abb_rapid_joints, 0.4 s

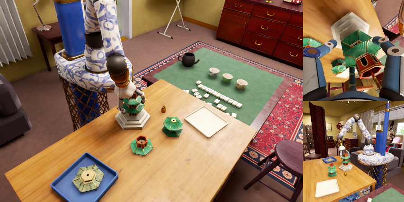R joints 22 24 -2 120 20 50 -146, 392 -76 138, -9 31 -95, -28 90 33, 101, tips 0 -54 147, 55 26 147, -54 26 147. Torso joints 582. Base. Camera 930 -558 757, -49 59 -64, 73 68 5
MoveAbsJ [21.8,23.7,-2.0,120.5,20.0,50.2,-145.6], vmax, fine, tool0;
g_MoveTo 100.8;
Set_thumb [0.0,-53.9,147.3];
Set_index [55.1,26.4,146.8];
Set_middle [-54.5,25.6,146.7];
Set_torso [582.5];
Set_base [0.0,0.0,0.0];

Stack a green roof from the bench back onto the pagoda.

MoveAbsJ [22.4,23.8,-2.3,119.5,19.5,51.1,-145.9], vmax, fine, tool0;
g_MoveTo 128.1;
Set_thumb [0.0,-70.9,146.3];
Set_index [62.7,36.0,146.2];
Set_middle [-62.9,36.3,146.1];
